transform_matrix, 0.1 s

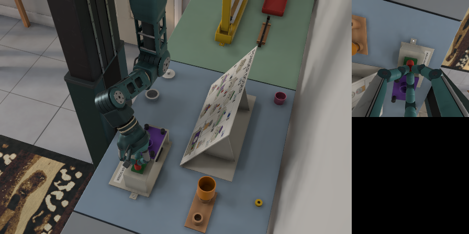R 126 -244 157, 0 0 -100, -96 29 0, 7, tips 0 -11 153, 10 6 153, -11 6 153. Base. Camera 452 -787 1159, -21 58 -78, 94 34 0
matrix: -0.294 -0.956 -0.002 0.126 -0.956 0.294 -0.004 -0.244 0.004 0.001 -1.000 0.157; gripper: 0.007; thumb: 0.000 -0.011 0.153; index: 0.010 0.006 0.153; middle: -0.011 0.006 0.153
base: 0.000 0.000 0.000

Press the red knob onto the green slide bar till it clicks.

matrix: -0.294 -0.956 -0.002 0.126 -0.956 0.294 -0.003 -0.244 0.004 0.001 -1.000 0.157; gripper: 0.000; thumb: 0.000 -0.005 0.153; index: 0.004 0.003 0.153; middle: -0.006 0.003 0.153
